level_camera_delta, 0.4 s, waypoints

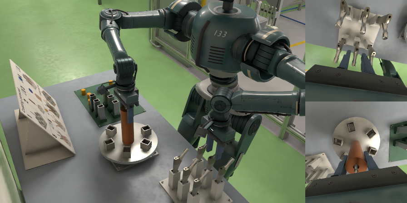R -90 721 936, 0 100 0, -51 0 86, 47. L 208 727 753, -1 100 -1, -51 0 86, 33. Base. Camera 895, 1 57 82, 100 -1 0

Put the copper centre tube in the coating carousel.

R500502500500500500517 L500500500 B500500500
